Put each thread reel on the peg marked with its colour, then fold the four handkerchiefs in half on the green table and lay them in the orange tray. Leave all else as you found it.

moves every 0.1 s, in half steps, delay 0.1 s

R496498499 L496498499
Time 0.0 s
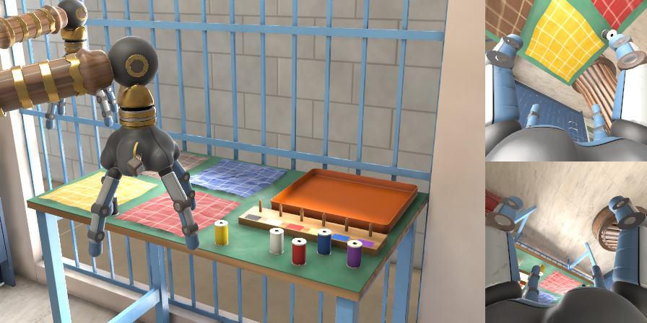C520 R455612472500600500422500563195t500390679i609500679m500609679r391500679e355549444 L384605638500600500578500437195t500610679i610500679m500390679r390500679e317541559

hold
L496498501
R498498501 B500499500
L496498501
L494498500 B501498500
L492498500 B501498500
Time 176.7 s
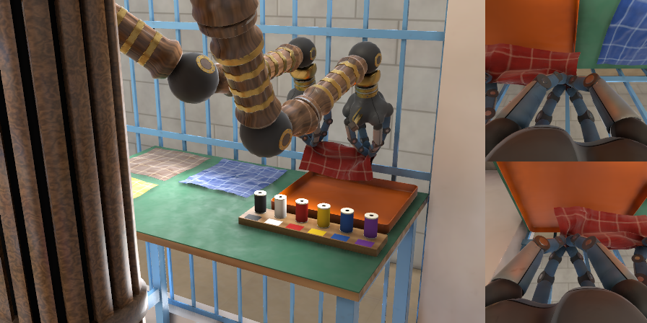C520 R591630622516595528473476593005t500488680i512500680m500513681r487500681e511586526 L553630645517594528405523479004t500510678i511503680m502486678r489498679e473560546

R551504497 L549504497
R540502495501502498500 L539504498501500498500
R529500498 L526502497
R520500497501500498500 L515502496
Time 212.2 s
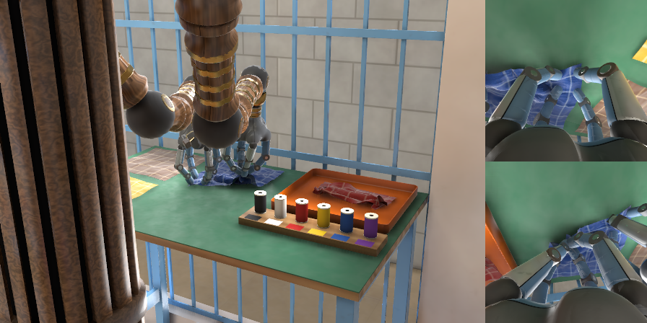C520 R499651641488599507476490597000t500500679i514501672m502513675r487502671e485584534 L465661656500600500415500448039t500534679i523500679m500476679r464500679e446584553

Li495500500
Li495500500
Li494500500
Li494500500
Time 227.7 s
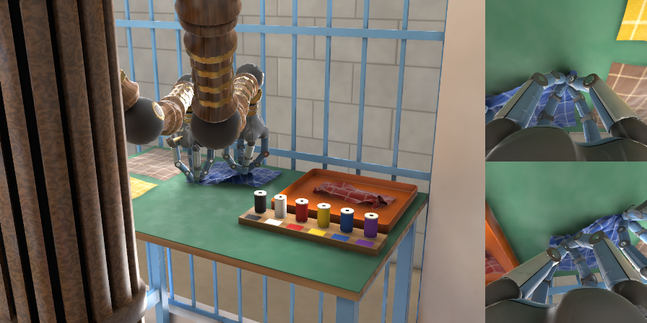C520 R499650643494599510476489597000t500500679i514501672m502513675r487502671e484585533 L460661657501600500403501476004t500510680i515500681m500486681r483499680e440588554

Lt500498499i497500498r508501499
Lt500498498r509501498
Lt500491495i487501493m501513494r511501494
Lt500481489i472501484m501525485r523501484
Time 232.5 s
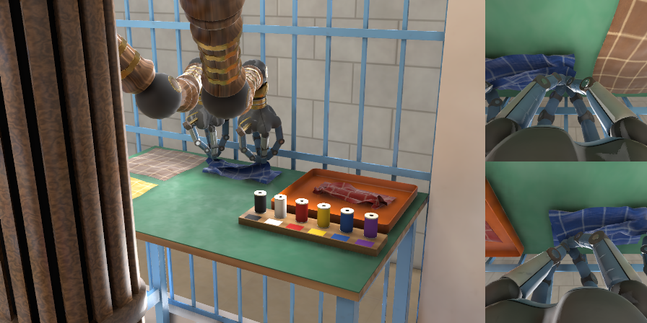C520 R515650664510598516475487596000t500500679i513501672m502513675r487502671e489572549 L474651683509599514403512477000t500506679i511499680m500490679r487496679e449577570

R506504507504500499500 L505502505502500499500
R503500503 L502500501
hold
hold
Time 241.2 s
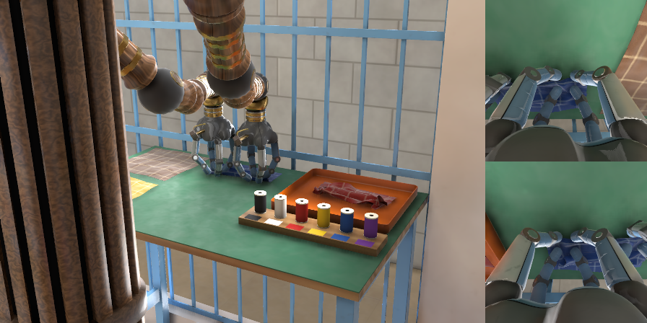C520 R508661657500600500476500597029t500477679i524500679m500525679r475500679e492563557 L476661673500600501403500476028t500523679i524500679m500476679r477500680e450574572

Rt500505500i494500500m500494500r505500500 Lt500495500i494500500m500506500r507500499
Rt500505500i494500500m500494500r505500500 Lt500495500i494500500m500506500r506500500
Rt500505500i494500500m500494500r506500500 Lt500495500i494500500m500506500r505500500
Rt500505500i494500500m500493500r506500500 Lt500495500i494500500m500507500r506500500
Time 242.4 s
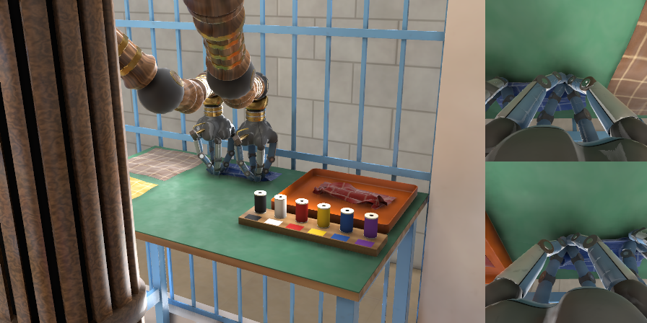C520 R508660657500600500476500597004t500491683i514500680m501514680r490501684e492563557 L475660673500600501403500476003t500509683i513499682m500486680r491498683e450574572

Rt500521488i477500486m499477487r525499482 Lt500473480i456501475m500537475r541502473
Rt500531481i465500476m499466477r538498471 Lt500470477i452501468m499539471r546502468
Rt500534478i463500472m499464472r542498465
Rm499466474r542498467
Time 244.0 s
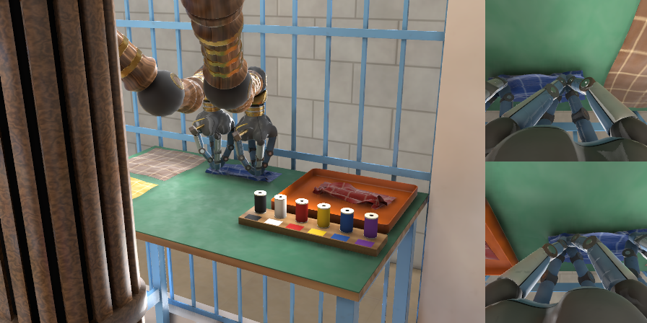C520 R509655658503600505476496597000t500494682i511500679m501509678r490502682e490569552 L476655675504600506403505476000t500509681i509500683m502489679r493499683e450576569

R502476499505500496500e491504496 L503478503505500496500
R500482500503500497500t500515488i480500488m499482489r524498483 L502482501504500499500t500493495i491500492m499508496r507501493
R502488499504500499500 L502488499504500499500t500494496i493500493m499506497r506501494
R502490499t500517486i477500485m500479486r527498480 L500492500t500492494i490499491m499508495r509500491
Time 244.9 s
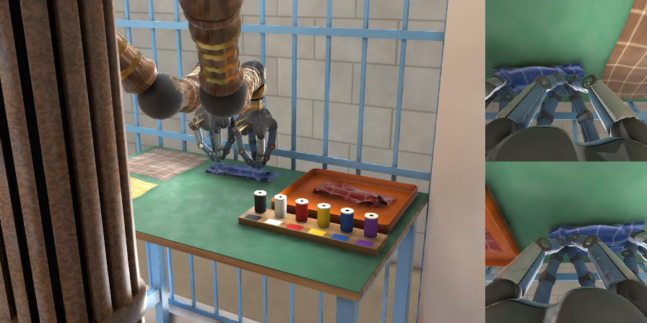C520 R509651659505599509476492597000t500490680i512499679m501509677r489501681e488572549 L477651676506599509403508477002t500510680i512500681m501488679r489498681e451576567

R498502492498500501500t500477501i522503501m502524502r479499500 L498500492498500501500t500525503i521500500m499478501r479501500
R495502491t500469500i526502500m501530501r466499499 L495502491496500501500t500535501i533500498m499470501r466501499
R495502491496500501500t500471499i529500501m500530501r468500500 L493504489497500503500t500527499i531500500m499471500r469501500
R495506489t500484498 L493506489t500513497i519500499
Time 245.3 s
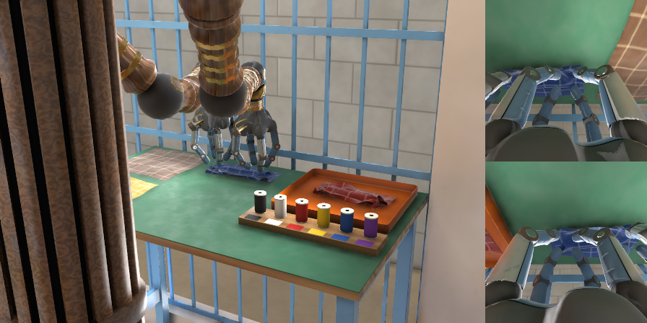C520 R508652657504600507476494597063t500458679i540502679m502541678r458500679e488571549 L476652674504600507403506476065t500544680i542500679m500459679r459500679e450577567

R497504488497500503500i510499500m499509500 L493504489496500501500
R495504489497500503500m499503501r498500500 L493504489496500501500i502500500m500497500r498500500
R495504491i500499500m499500501 L493504489497500503500
R495504489497500503500 L492504488e506494507
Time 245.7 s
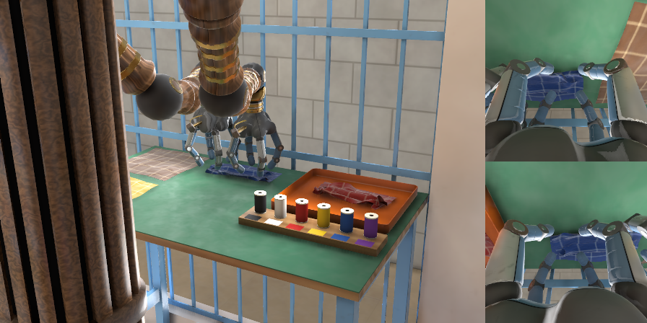C520 R507653655503600505476496597072t500454679i546501679m501546679r454500679e488572549 L474653672503600505403504476071t500545679i546500679m500454679r455500679e450577567

R495504489m499499500 L493504489496500501500t500499500i499500500m500501500
R497504488496500501500 L495504489496500501500
R497506488496500501500t500501500i499499500m499499500r501500499 L495504489497500503500
R495504491497500503500 L493504489
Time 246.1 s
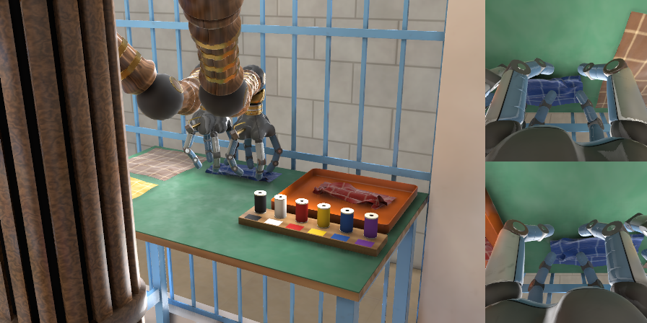C520 R507655654502600502476498597071t500454679i545500679m500545679r454500679e488571550 L473655671502600502403502476070t500545679i545500679m500455679r455500679e450577567

R495504489 L493504489497500503500
R497500490498500501500 L495504489
R498500492498500501500 L498500492
hold
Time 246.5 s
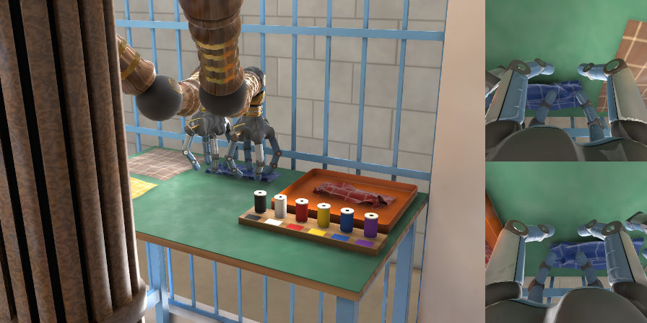C520 R506656652500600500476500597070t500455679i545500679m500545679r455500678e488571550 L472656669500600501403501476070t500544679i545500679m500455679r455500679e450577566

hold
L499500498
R499498496
hold
hold
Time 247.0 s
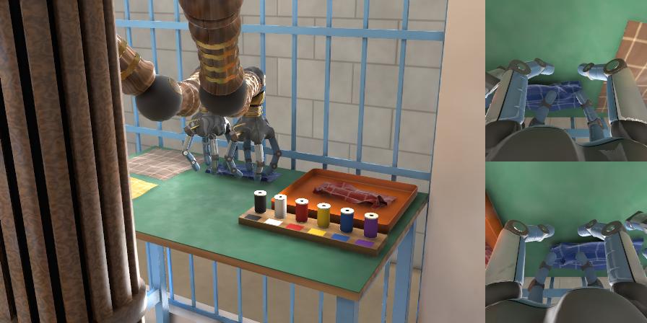C520 R506656652500600500476500597070t500455679i545500679m500545679r455500678e488571549 L472656669500600501403501476070t500544679i545500679m500455679r455500679e449577566

R501500498 L499500496
R501504498 L499504498
R499508498 L499508498
R499510498 L501508498
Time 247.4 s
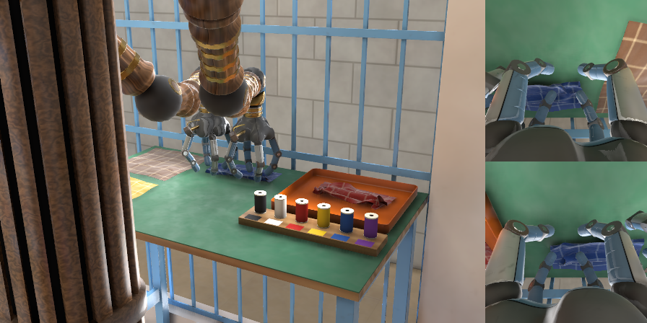C520 R506657652500600500476500597070t500455679i545500679m500545679r455500678e488571550 L472657669500600501403501476070t500544679i545500679m500455679r455500679e449578566

R501510498 L499510498
R501510498 L499510498
R501508498 L502508499
R502504501 L503504503
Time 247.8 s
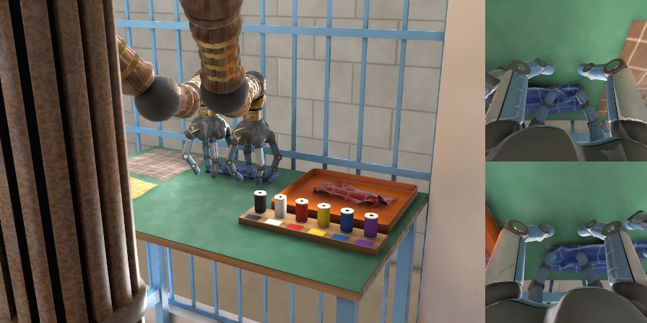C520 R506659653500600500476500597070t500455679i545500679m500545679r455500678e489570551 L472659669500600500403500476070t500544679i545500679m500455679r455500679e449578567

R504500505 L506502507500500500500
R506500507 L507498511
R508498508 L507496511
R508496508 L507498511
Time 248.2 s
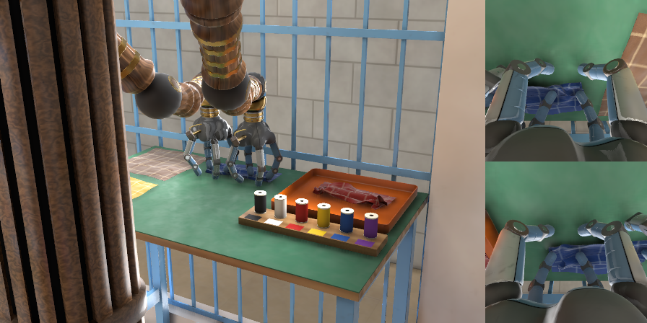C520 R507660655500600500476500597070t500455679i545500679m500545679r455500678e490567554 L473660672500600500403500476070t500544679i545500679m500455679r455500679e449576570

R506496507 L509498510
R506496509 L507496511
R506498507 L507496511
R506496507 L508498508
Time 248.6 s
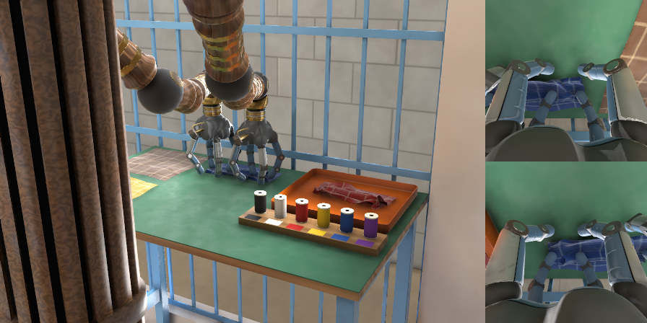C520 R509660658500600500476500597070t500455679i545500679m500545679r455500678e492562557 L475660675500600500403500476070t500544679i545500679m500455679r455500679e450574574

R505496505 L506498507
R504496501 L503498503
R502496499
hold
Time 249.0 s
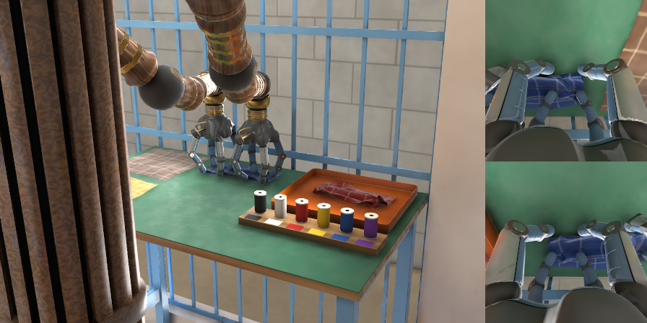C520 R510660659500600500476500597070t500455679i545500679m500545679r455500678e493559560 L476660676500600500403500476070t500544679i545500679m500455679r455500679e450573576

L499498498
hold
hold
hold
R500496492
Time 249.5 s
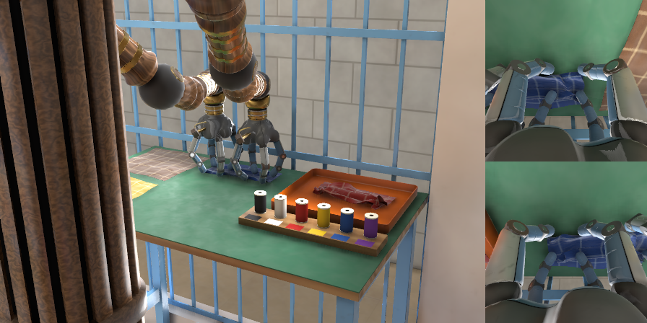C520 R510660659500600500476500597070t500455679i545500679m500545679r455500678e493559560 L476660676500600500403500476070t500544679i545500679m500455679r455500679e450573576

hold
hold
hold
R495496491 L497498490
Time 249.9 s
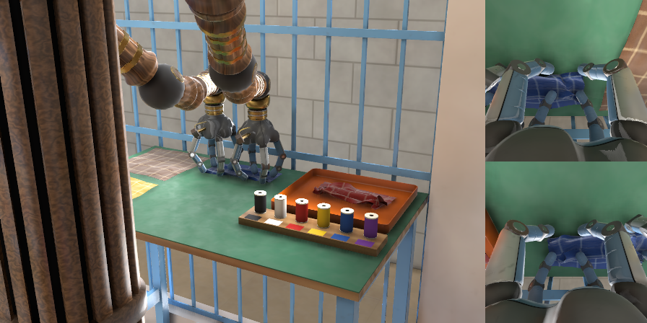C520 R510660659500600500476500597070t500455679i545500679m500545679r455500678e493560559 L476660676500600500403500476070t500544679i545500679m500455679r455500679e450573576

R492496486 L494498487
R492500488 L493500489
R498502492 L496504495
R499504496 L501506498
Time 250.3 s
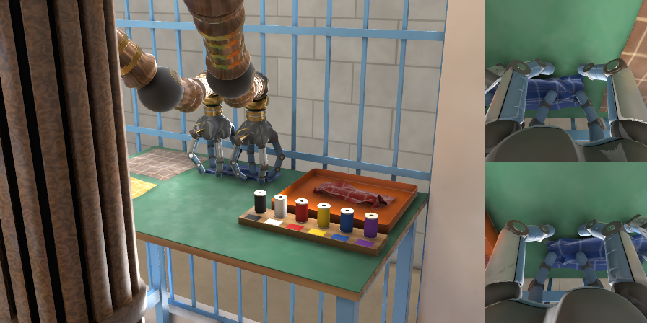C520 R509661657500600500476500597070t500455679i545500679m500545679r455500678e492562557 L475661675500600500403500476070t500544679i545500679m500455679r455500679e450574574

R501504496t500502500i497500500m500497500r502500500 L501504498t500497500i496500500m500503500r504500500
R501502498t500504500i495500500m500495500r504500500 L501502498t500495500i494500500m500505500r506500500
Rt500504500 L502502499t500495500i494500500
R501500498t500504500i495500500m500495500r504500500 L502502501t500495500i494500500m500505500r506499500
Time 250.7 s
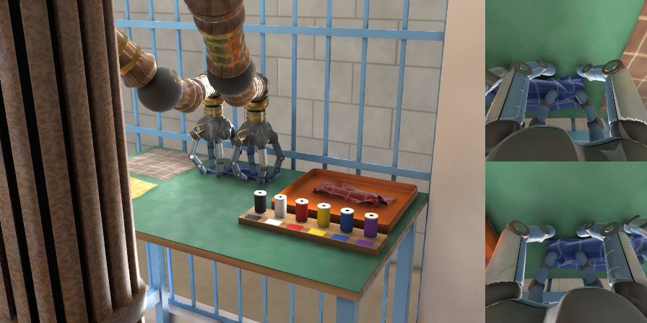C520 R509661658500600501476499597063t500459678i541500679m501542679r458500678e492561558 L476661675500600501403501476061t500540679i540500679m500459679r458501679e450574574

R501500498t500504500i495500500m499495500r504500500 Lt500495500i494500500m500505500r506499500
R503500497t500504500i495500500m499495500r504500500 L502502499t500495500i494500500m500505500r506499500
R503500497t500504500i495500500m499495500r504501500 L502502499t500495500i494500500m499505500r506499500
R503500497t500504500i495500500m499495500r504501500 L502502501t500495500i494500499m499505500r506499500
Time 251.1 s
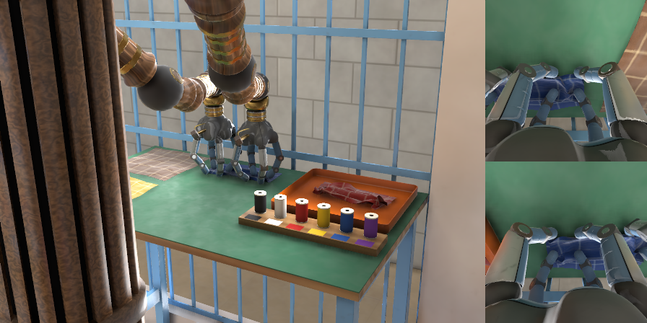C520 R509661659500600501476499597054t500464678i535500679m501537679r462499678e493559560 L476661676501600501403501476051t500534679i533500679m501463679r465501679e450573575

R503500497t500504500i495500500m499495500r504501500 Lt500495500i494500499m499505500r506499500
R501500498t500504500i495500500m498495500r504500500 L502502499t500495500i494500500m499505500r505499500
R501500496t500504500i495500500m498495500r504500500 L502502501t500495500i495500500m499505500r505499500
R503500495t500504500i495500500m498495500r504500500 Lt500495500i495500500m499506500r505499500
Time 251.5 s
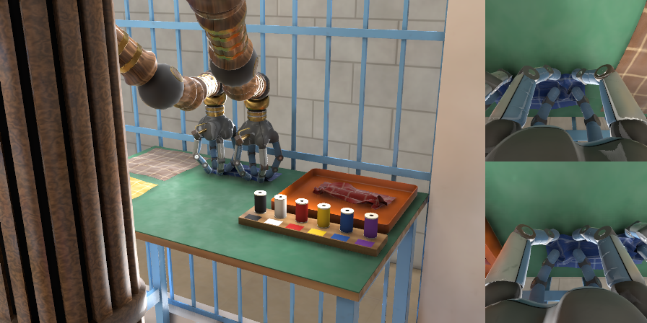C520 R509661660500600501476499597044t500469678i530500679m502532679r467500678e494556561 L477661677501600501403501476040t500527679i527500679m502468679r471501679e450572577

R503500495t500504500i495500500m498495500r504500500 L501502502t500495500i494500500m498506500r505499500
R503500495t500504500i494500499m497495500r504500500 L501502502t500495500i494500500m498501500r505500500
R503502495t500504500i494501499m497495500r504500500 L501502502t500495500i493500499r506500500
R505502496t500504500i494501499m497495500r504500500 L501502502t500495500i492499499r506500500
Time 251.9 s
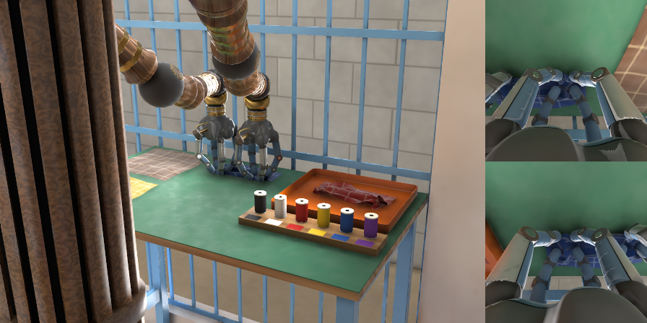C520 R509661661500600501476499597035t500474679i525498679m503528679r472500678e495552564 L478661677501600500403501476031t500521679i522501680m502470679r477500679e450572578

Rt500504500i494502499m497500500r504500500e523438533 L501502504t500495500i493499499r506500500
R506500490t500504500m497502500r504500500 Lt500494500i493499499r506500500
Rt500504500i498503499r504500500e508484508 L503502503t500494500i492499499r506500500
Rt500504500r504500500 Lt500494499i492499498r507500499
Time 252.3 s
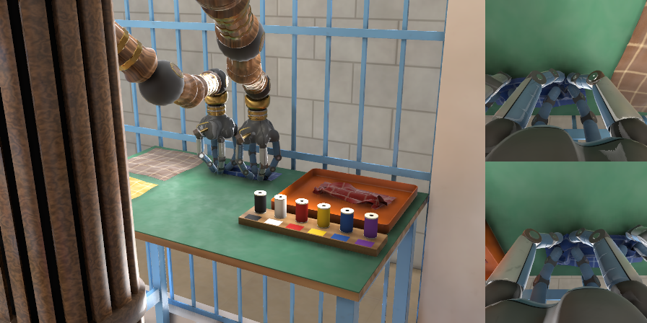C520 R510661662500600500476500597029t500479679i523499679m502528679r476500679e498543569 L478661678501600500403501476025t500515680i517501681m501470679r483500680e450571579

Rt500504500r504500500 L502504501t500494499i491499498r507500499
Rt500505500r505500500 L502504501t500497499i491499498r507500499
Rt500505500r505500500 Lt500498499i496499498r505500499
R502500491500500500500t500500499r505500500 Lt500488494i482499490m500515494r516500491
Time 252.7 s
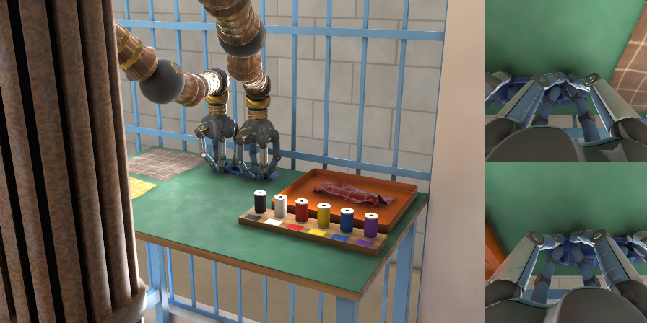C520 R510661662500600500476500597026t500483679i524500679m501528679r481500679e499542569 L479661678500600500403500476024t500514680i515501681m500470679r486500681e450570580

Ri499500500r505500500 Lt500479487i470499479m500528485r528500480
Rt500499500r505500500 Lt500473482i460500470m500534479r537501471
Rr506500500 Li465502473m500525483
Rt500499500r506500499
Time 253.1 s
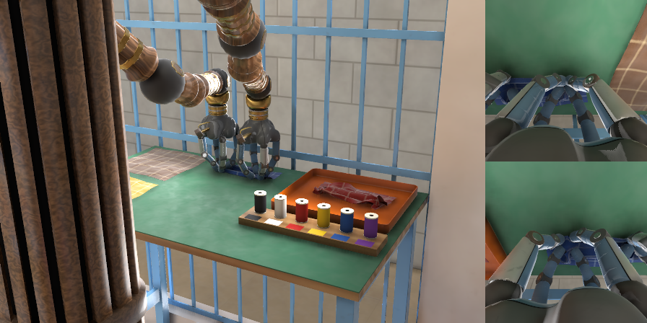C520 R511661662500600500476500597027t500482679i525499680m500528679r485500680e499542569 L479661679500600500403500476008t500509678i509499678m500481674r488496679e450570580

Rt500505497i490501495m500492497r509500495
Rt500515491i476501487m500479489r521500485
Rt500523486i466501478m500468481r531500476 L498502499
Rt500521486i470501479m500471481r531498476
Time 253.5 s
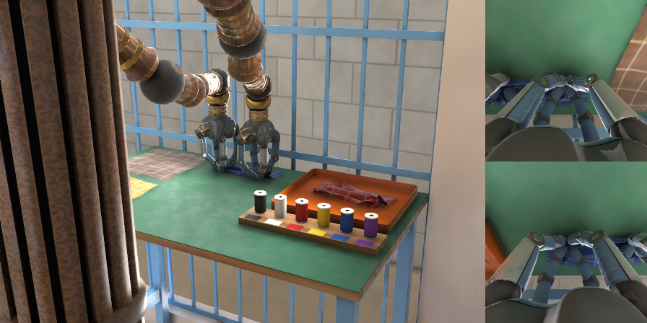C520 R510661662500600500476500597013t500487676i514500675m500519674r491503676e499543569 L479661679501600500403501476008t500509678i509499678m501481674r488496679e450570579

Rt500520487i474500482m500475484
hold
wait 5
R499494490e495524489 L498500499
R499490490 L498496501
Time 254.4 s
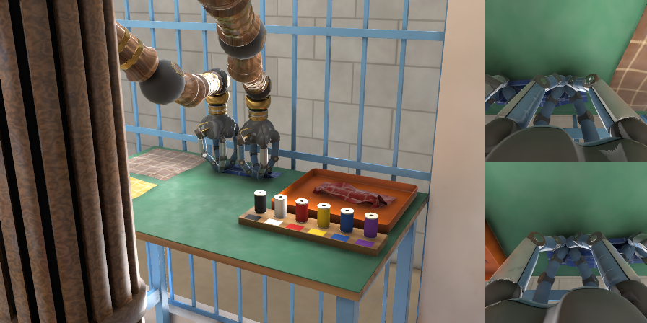C520 R510661662500600500476500597012t500487676i512500674m501518674r491503676e498545568 L479661679501600500403501476008t500509678i509499678m501482674r488496679e450570579

R499486490 L500492500e507488511
R499482490 L500488500
R499480490502500499500i477500484 L502482499502500499500m499523485
R500478492503500497500 L502480499504500499500
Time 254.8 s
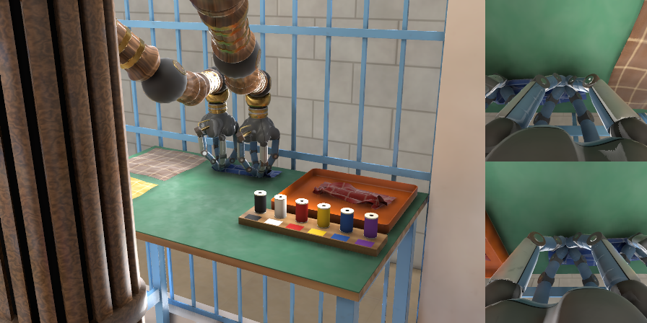C520 R510658662500600500476500597012t500487676i512500673m501518674r491503676e494555562 L479659679501600501403501476005t500509678i509499678m501484673r488496679e452570579

R500476494505500496500 L500478500505500496500
R498474494507500496500 L499476498507500496500
R500474494509500495500 L499474498509500495500
R501476496509500495500 L501476498507500496500
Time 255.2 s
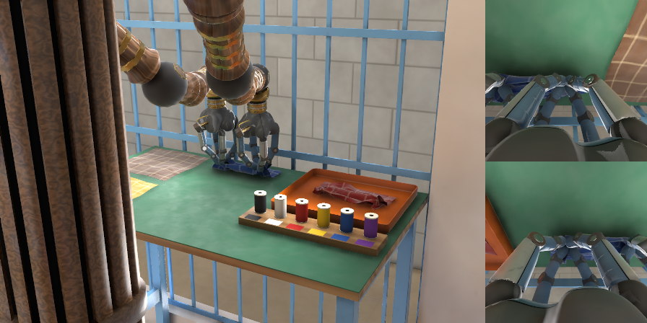C520 R511653661503600506476495597012t500487676i512500674m501518674r491503676e491566555 L479654680504600506403505476005t500509678i509499678m501484673r488496679e452572574

R499480496505500496500 L502480499505500496500
R499486498503500497500 L502484499505500496500
hold
hold
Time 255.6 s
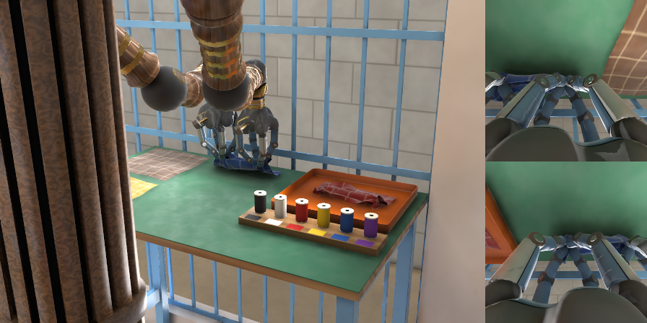C520 R510650661505599509476493597012t500487676i512500674m501518674r491503676e489569552 L480651680506599509403508477005t500509678i509499678m501484673r488496679e452573572

hold
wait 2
R499498498
hold
R501498498
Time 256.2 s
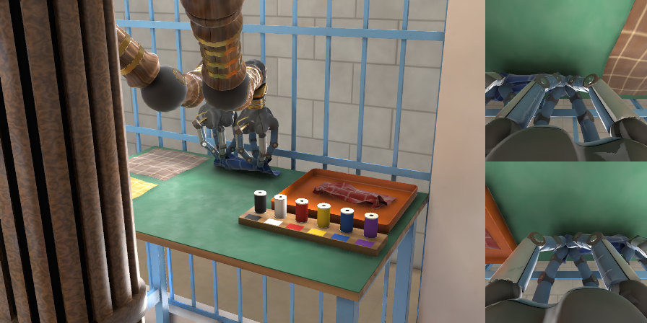C520 R511651662505599509476493597012t500487676i512500674m501518674r491503676e489568552 L480651680506599509403508477005t500509678i509499678m501484673r488496679e452573572

R501498498
hold
R499496496 L499496498
R499490496502500499500 L499490496
R498482494 L499482496502500499500
R498474494503500497500 L498474494504500499500
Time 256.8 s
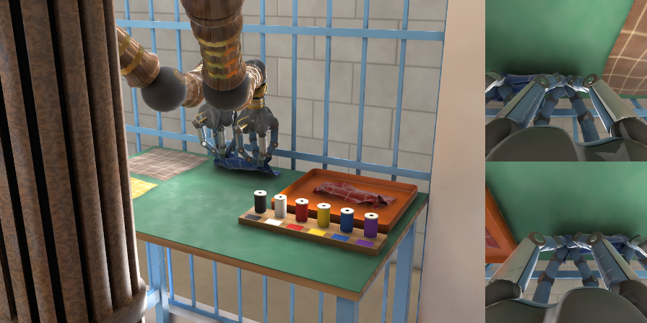C520 R510649661505599509476492597012t500487676i512500674m501518674r491503676e489569551 L480649680506599510403508477005t500509678i509499678m501484673r488496679e452573571

R498468494 L498470494504500499500
R498468492503500497500 L496466495503500497500e509494495
R496466495505500496500e488506495 L498466494503500497500
R496466493 L498466494504500499500
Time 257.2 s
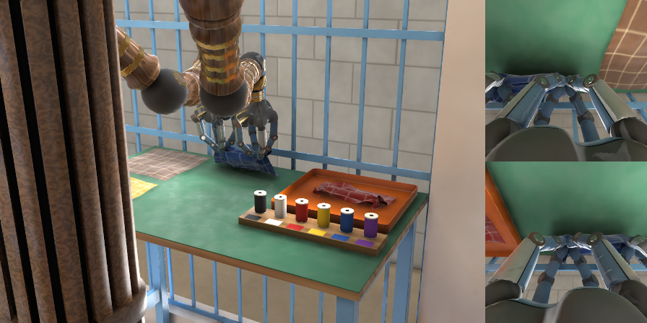C520 R510642661508599513475489596012t500487676i512500674m501518674r491503676e487573548 L479642680508599513403511477005t500509678i509499678m501484673r488496679e454574568

R498466492504500499500 L496466495504500499500
R498466494503500497500 L499466496503500497500
R496466495503500497500 L498466494503500497500
R496466495503500497500 L496466495504500499500
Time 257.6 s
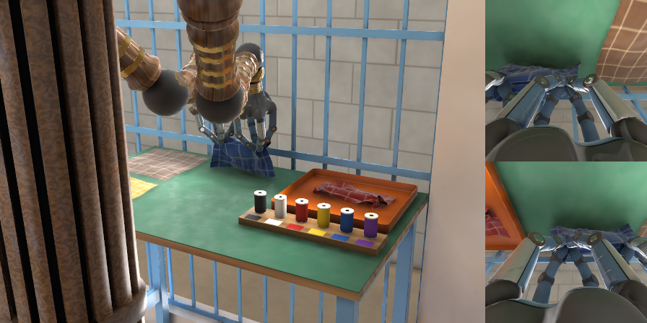C520 R510635660509598515475487596012t500487676i512500674m501518674r491503676e485575546 L479636679510598515403513477005t500509678i509499678m501484673r488496679e454574565

R498468492503500497500 L499468496504500499500e496504501
R498474494 L501472496503500497500
R498482494502500499500 L499480496
R499488498 L499490496
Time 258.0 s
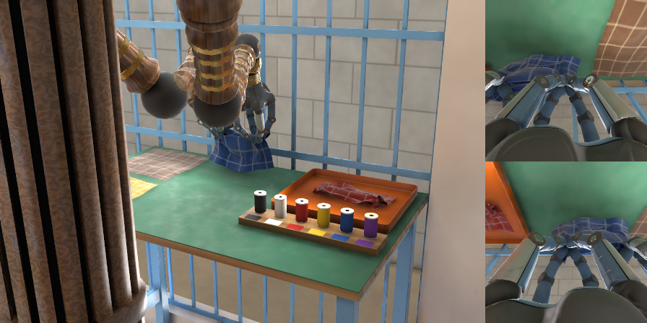C520 R509629659511598517475486596012t500487676i512500674m501518674r491503676e484576544 L479629679511598518404515478005t500509678i509499678m501484673r488496679e453575564

hold
R501498498
hold
hold
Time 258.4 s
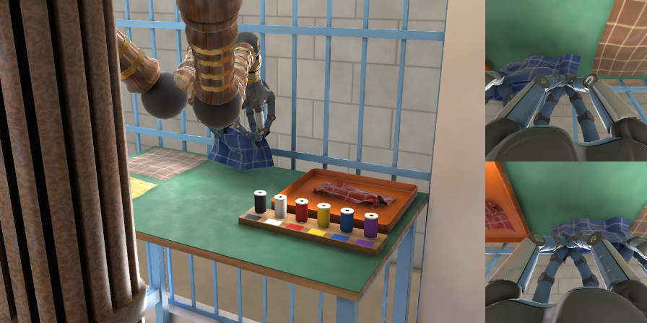C520 R509628659511598518475485596012t500487676i512500674m501518674r491503676e485576545 L479629679511598518404515478005t500509678i509499678m501484673r488496679e453575564

hold
hold
L499498498
hold
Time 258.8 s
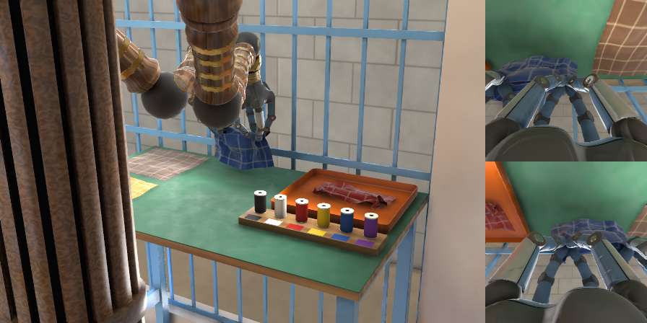C520 R509628659511598518475485596012t500487676i512500674m501518674r491503676e485576545 L479629679511598518404515478005t500509678i509499678m501484673r488496679e453575564

hold
hold
hold
hold
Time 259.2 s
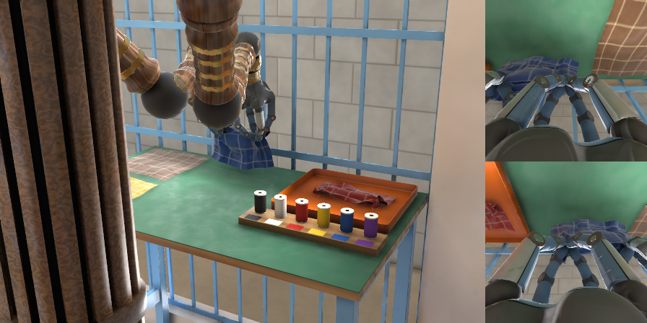C520 R509628659511598518475485596012t500487676i512500674m501518674r491503676e485576545 L479629679511598518404515478005t500509678i509499678m501484673r488496679e453575564

hold
hold
hold
hold
